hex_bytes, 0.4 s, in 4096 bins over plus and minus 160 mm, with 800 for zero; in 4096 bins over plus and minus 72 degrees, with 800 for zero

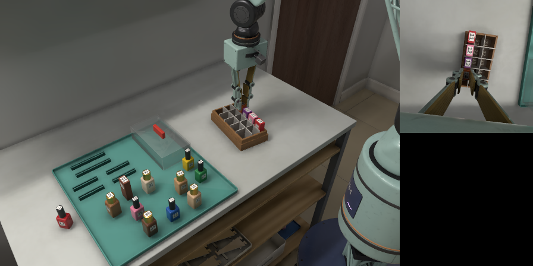R 137 736 1050, 0 100 0, -88 0 -48, 19. Base. Camera 827, -1 64 77, 100 2 0

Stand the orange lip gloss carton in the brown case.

7FB7FF861800800800EAE800800800
